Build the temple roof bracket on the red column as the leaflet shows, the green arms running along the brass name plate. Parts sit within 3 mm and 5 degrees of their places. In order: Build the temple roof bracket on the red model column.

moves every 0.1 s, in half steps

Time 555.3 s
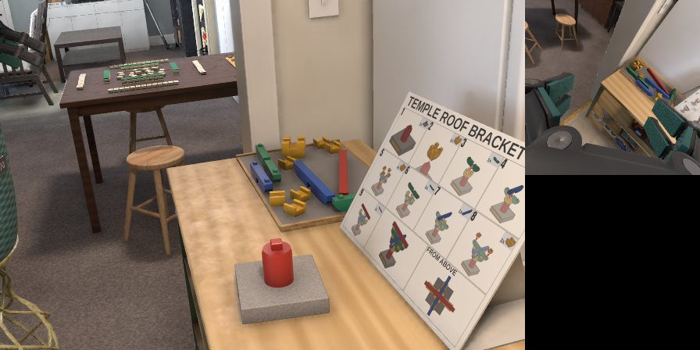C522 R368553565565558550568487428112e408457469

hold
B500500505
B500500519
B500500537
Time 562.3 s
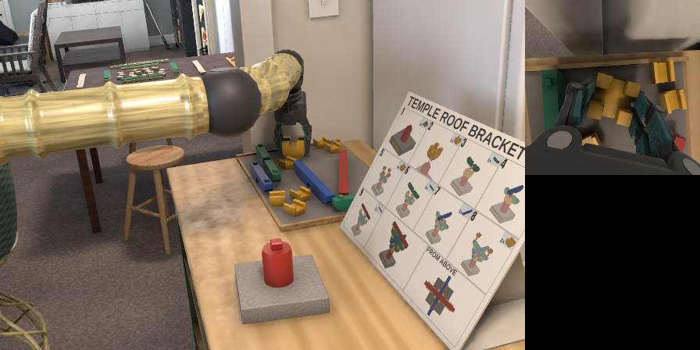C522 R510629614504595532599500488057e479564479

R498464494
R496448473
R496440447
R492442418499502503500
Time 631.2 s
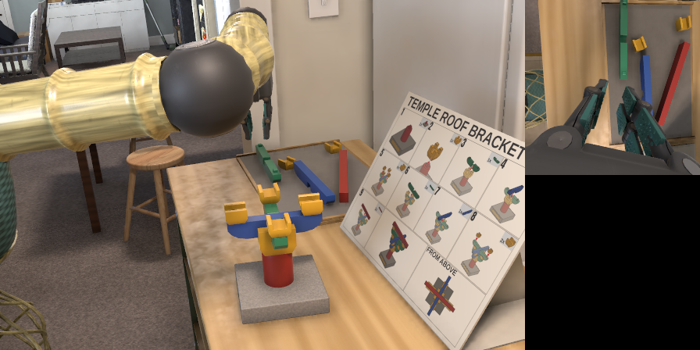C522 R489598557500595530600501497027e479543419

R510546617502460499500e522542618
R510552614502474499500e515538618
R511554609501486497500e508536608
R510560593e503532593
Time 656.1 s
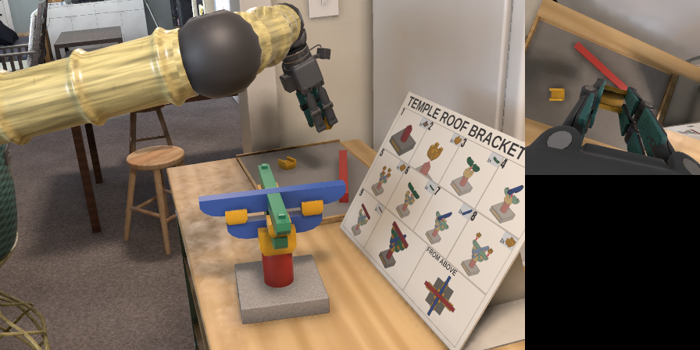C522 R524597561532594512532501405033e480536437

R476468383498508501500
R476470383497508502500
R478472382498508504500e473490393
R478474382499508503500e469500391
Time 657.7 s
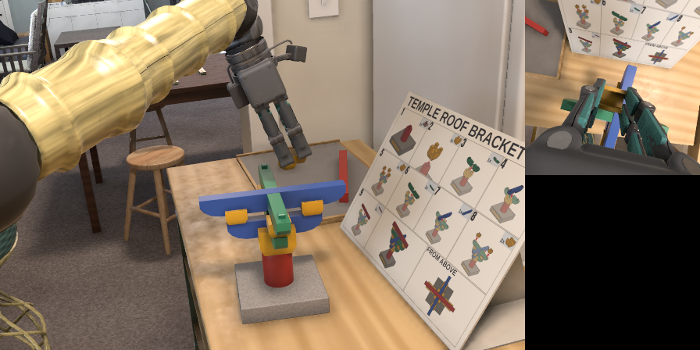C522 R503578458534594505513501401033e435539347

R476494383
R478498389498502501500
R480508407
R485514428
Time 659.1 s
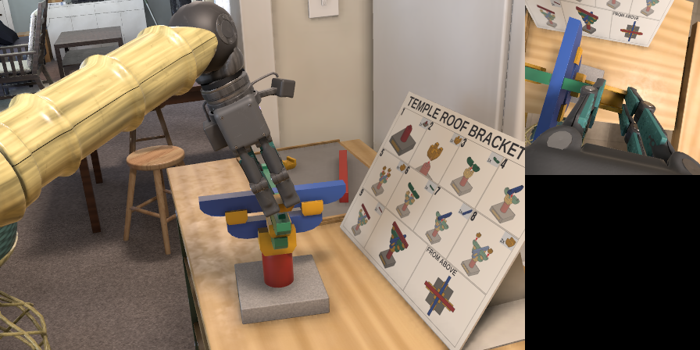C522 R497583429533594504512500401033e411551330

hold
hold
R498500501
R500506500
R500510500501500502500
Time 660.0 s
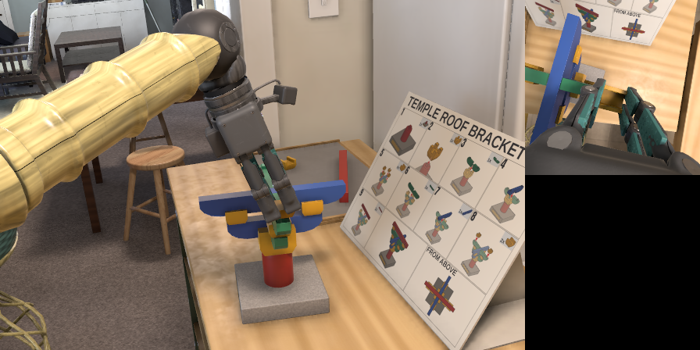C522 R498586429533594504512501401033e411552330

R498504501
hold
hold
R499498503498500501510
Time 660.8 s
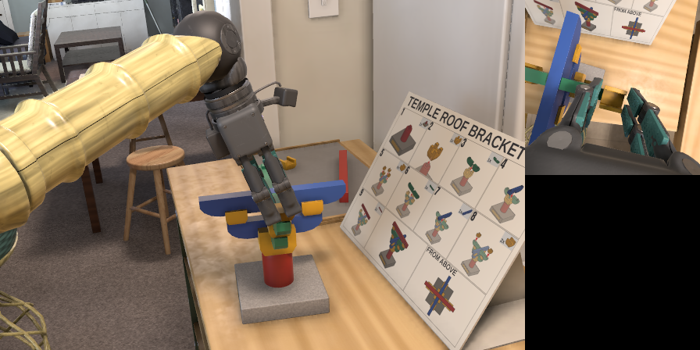C522 R497586429532595504512500401042e411552330

R500474500
R499458506
R499448513
R501450533500500500503e531482517
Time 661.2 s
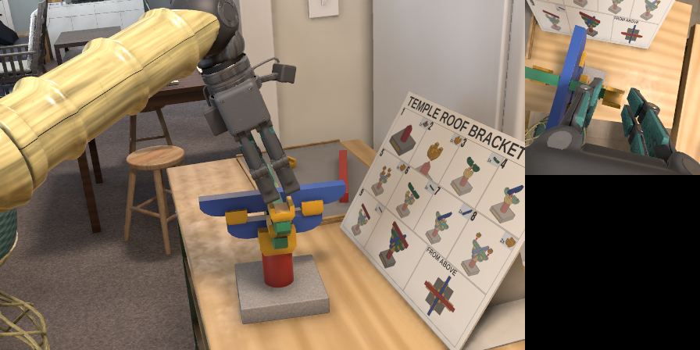C522 R498577431533594504512500401042e413549331

R502464564
R503482593500498500504
R503494611500496500500
R503502621500494500500
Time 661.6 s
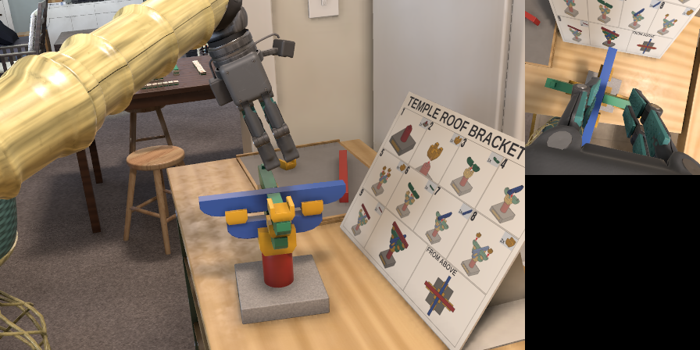C522 R498573452532595505513500401048e427542341

R502508624500492500500e585464575
R504512626500488500500e583472579
R504516626500486500500e580476581
R502518624502486499500
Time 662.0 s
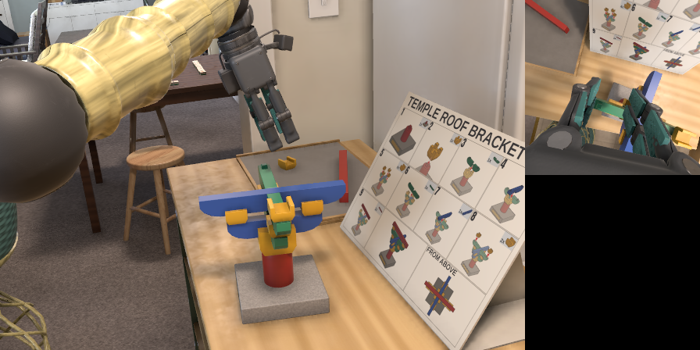C522 R499576479531595507522500402048e445535358

R501522623502486499500
R503522621500486500500
R504524623501486502500e565490599
R504528623503484501500e559498598
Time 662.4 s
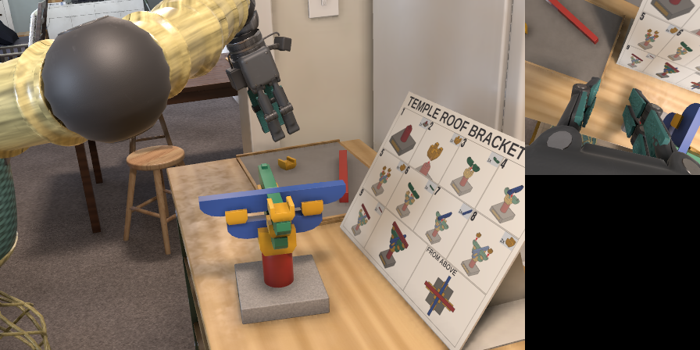C522 R500581502530595509530499405048e460530379

R505530620502484499500e554500596
R504530619502486499500e550502602
R503530621502486499500e546506607
R505532620500486500500e542510607
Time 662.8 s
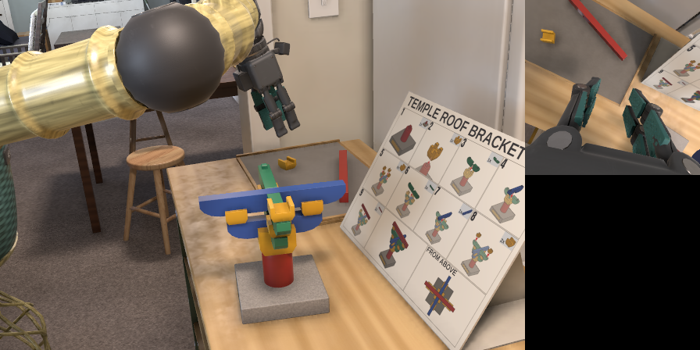C522 R501588532528595512542499409048e472530402

R504536619502486499500
R504538619503486501500
R505538618502486499500
R505542618502488499500e522526606
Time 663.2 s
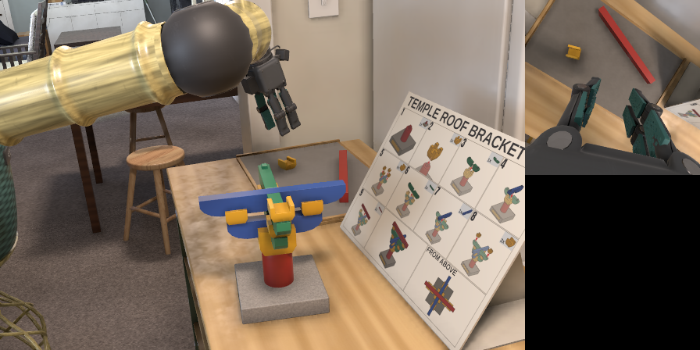C522 R502597558527595515551500414048e479533427

R504548616502490499500e517532607
R506552612502492499500e512530606
R506556608e507536606
R504560599
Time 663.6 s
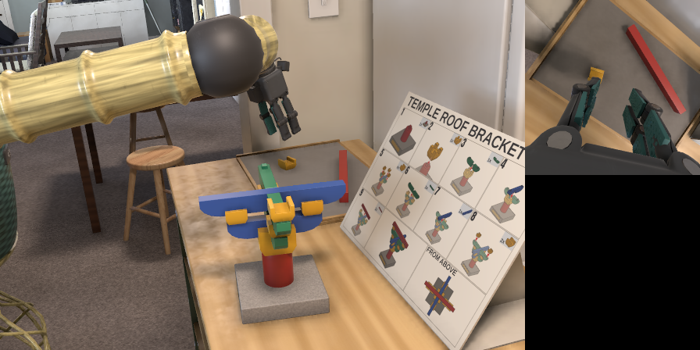C522 R503609582525595516555500416048e481540451

R503566583
R503562558
R503550529
R504534509
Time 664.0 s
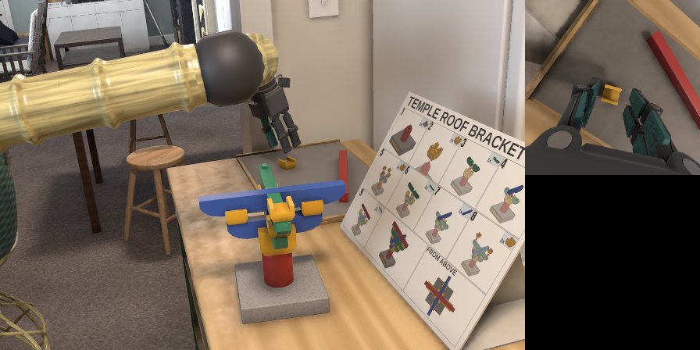C522 R503621593526595516555500416048e481547465

R503516501
hold
hold
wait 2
R501500497
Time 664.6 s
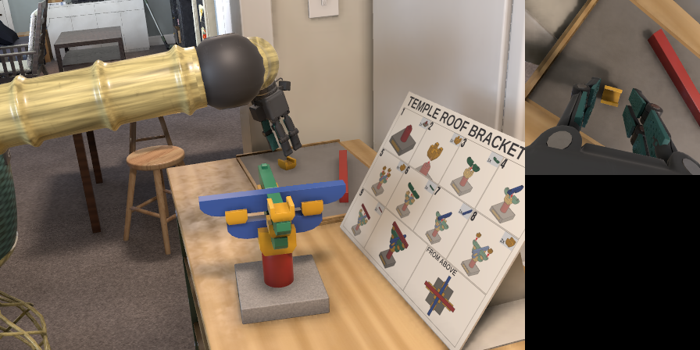C522 R503622593526595517555500416048e481548465

R501500497
hold
hold
R498522501
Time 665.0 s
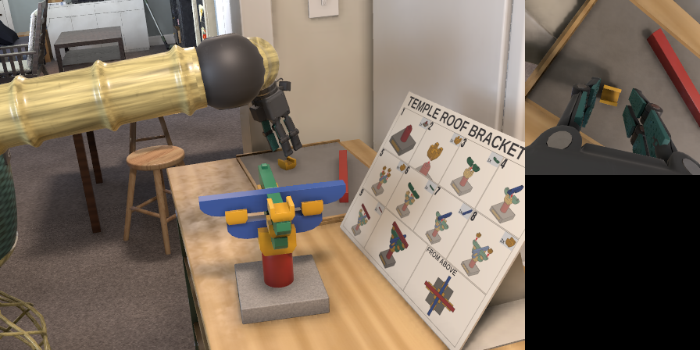C522 R504622593526595517555500416048e481548465

R498542501
R500548500
R502540499
R499524498
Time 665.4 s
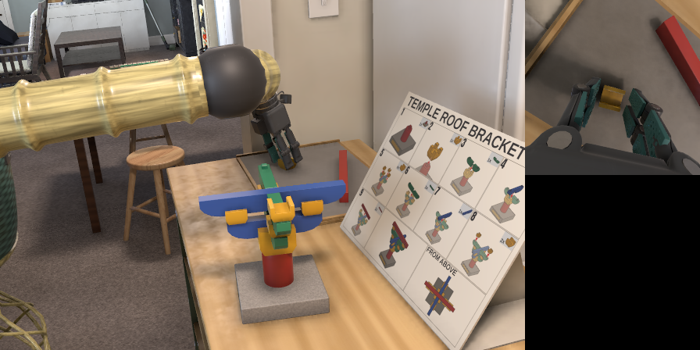C522 R504631593526595517555500416048e481553466

R497508499500500500477
R500502500
hold
R500500500
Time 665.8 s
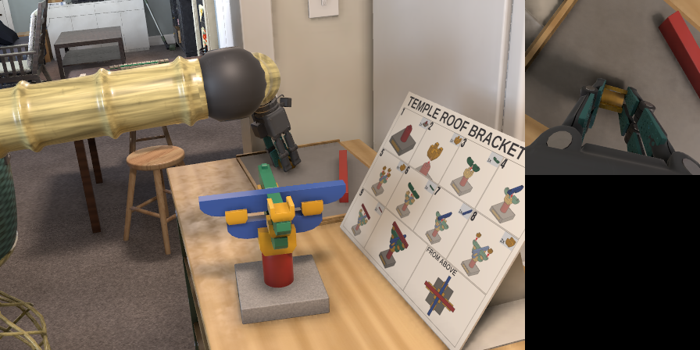C522 R503632593526595517555500416033e481553466

R500498500
R500484500
R499464498
R497442485e501474480
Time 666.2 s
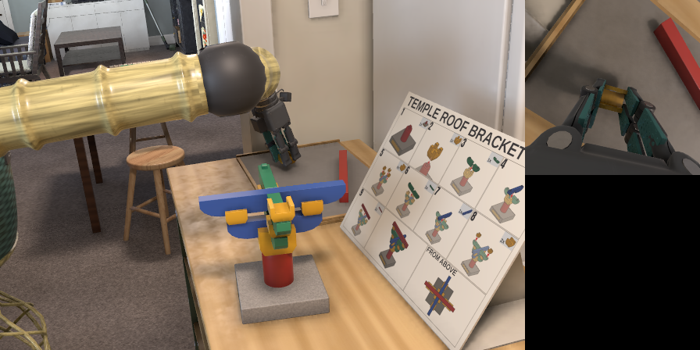C522 R503629593526595517555500416033e481551465

R496428469e502466460
R494420446500502500500e502456446
R494418427500506500500e500450425
R491424412498510501500e497456415
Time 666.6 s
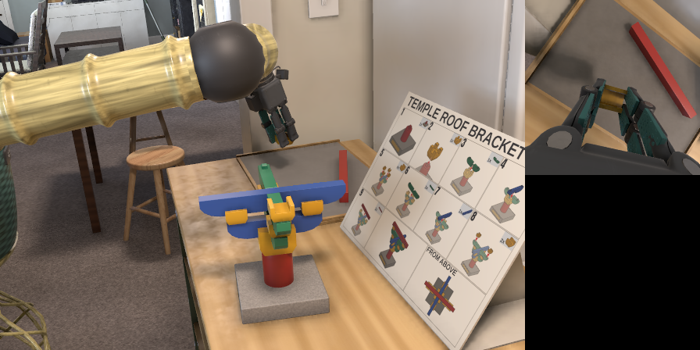C522 R502610579527595517552500415033e482542453

R491432405498512501500
R492438399498516501500
R491444397499518503500
R488448394499518503500
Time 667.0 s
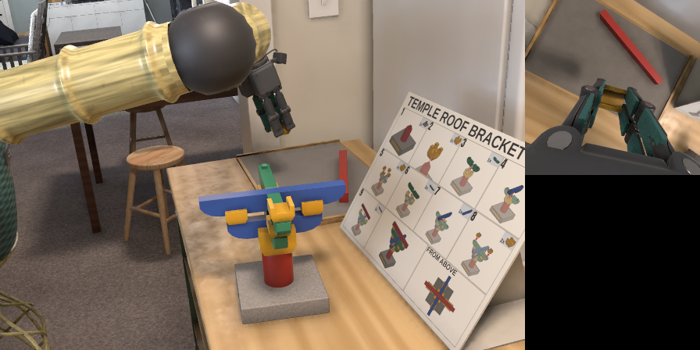C522 R500597557529595514542501409033e479533432

R489452391498518501500e479476405
R490456390497518502500e476480405
R490458390497518502500e472482405
R488460390498518501500e467484402
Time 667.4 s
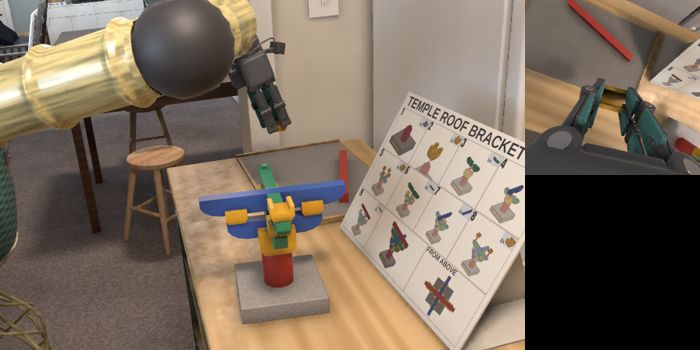C522 R497587533530595510529501404033e474529411

R487464388498520501500e462488402
R488466387498520501500e459490404
R490470386498518501500e453496403
R490474386498514501500e450504401
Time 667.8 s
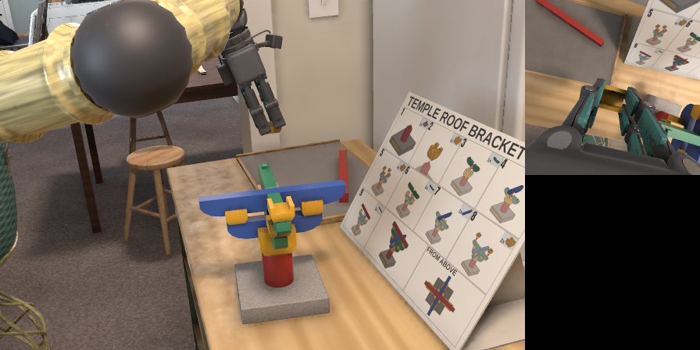C522 R495580509531595506516501401033e465527389

R487478385498512501500e445510402
R488482387e441516402
R490490393498504501500
R491502412
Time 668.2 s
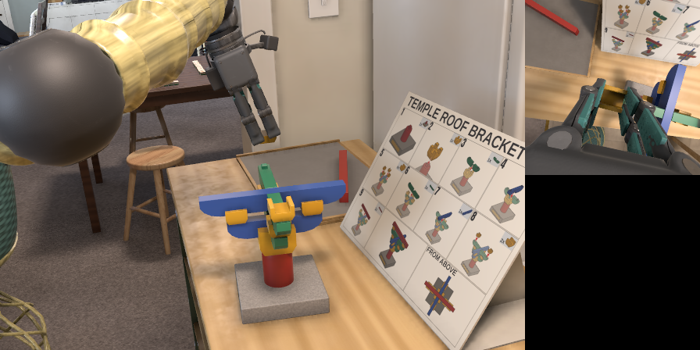C522 R492577485531595505512501401033e452531367

R494514434
R497526463
R498530487
R499520498
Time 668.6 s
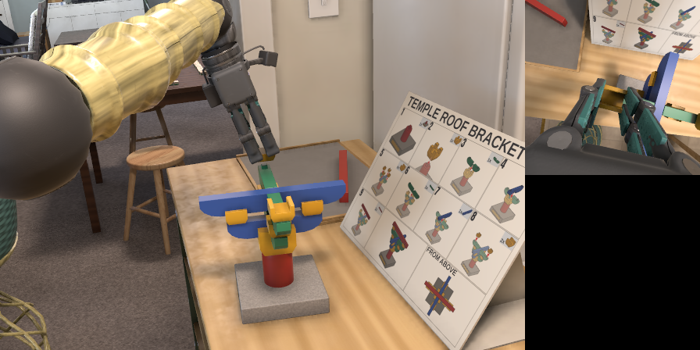C522 R492583478531595504512500401033e446534359

hold
hold
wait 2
R499500503
hold
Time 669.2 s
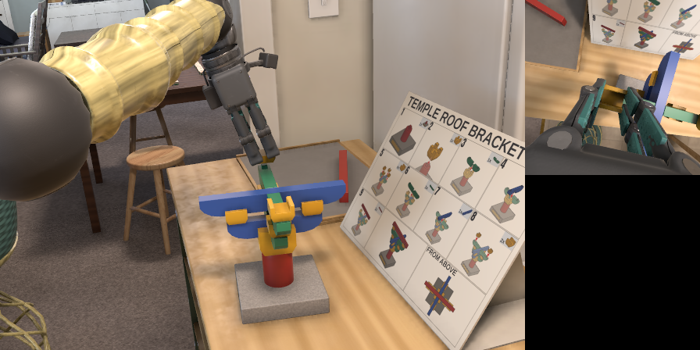C522 R492583478531595504512500401033e446535359

hold
hold
R498502501
R498506504
R498508504
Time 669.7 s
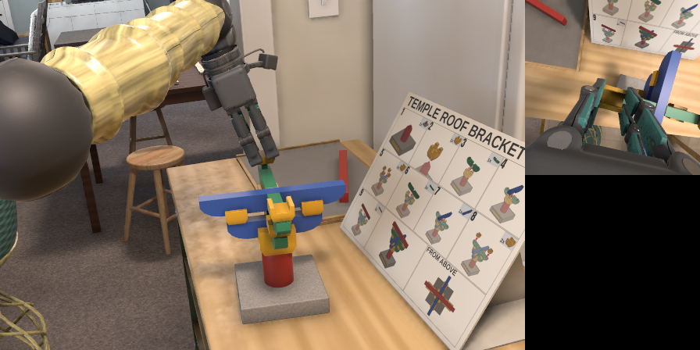C522 R491584478531595504512501401033e446535359

R499508503
R498508501
R500508500
R500508500
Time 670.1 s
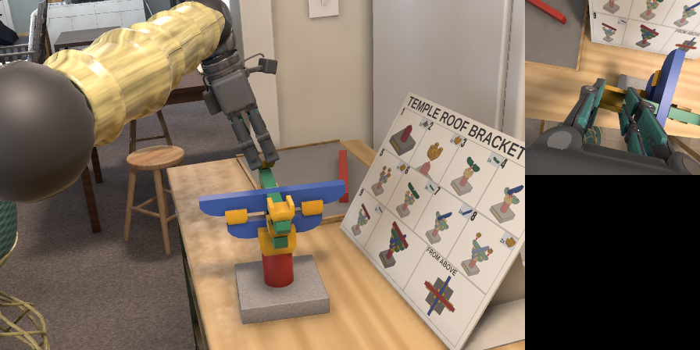C522 R491585478531595504512500401033e446535359

hold
hold
hold
hold
R498500501500500500510
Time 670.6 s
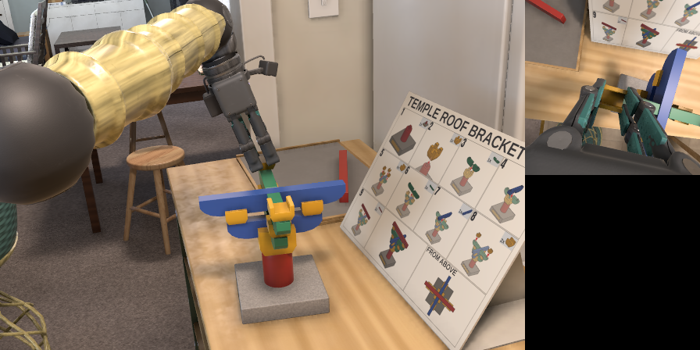C522 R491586478531595504512500401033e446536359

R498500501500500500509
hold
R501498502
R501496502
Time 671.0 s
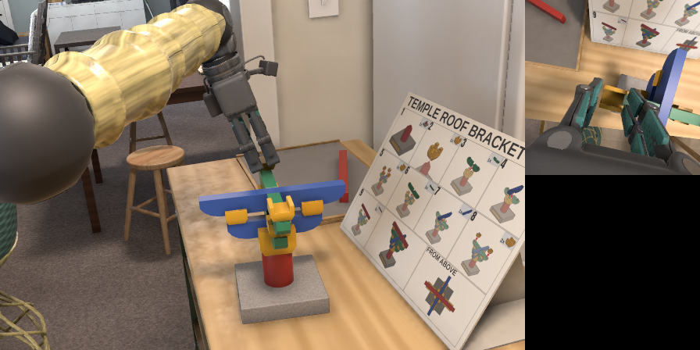C522 R492586478531595504512501401042e446536359

R498482501
R499466503
R503454508e504486509
R508452519500500500497e512484518
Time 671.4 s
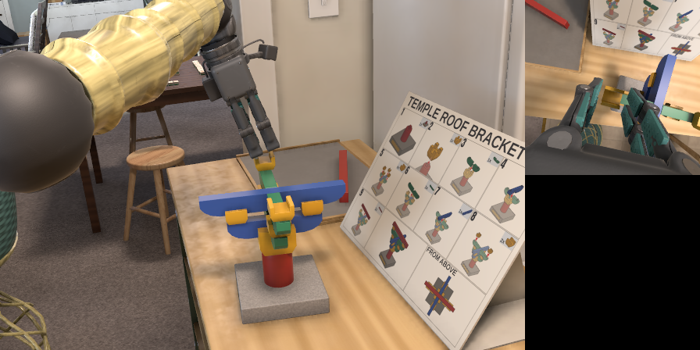C522 R492578479531595504512501401042e446533360

R521466541499498498500e529478543
R533484567499494498493e545478562
R545500590500484500500e554484575
R551508603500470500500e555492581
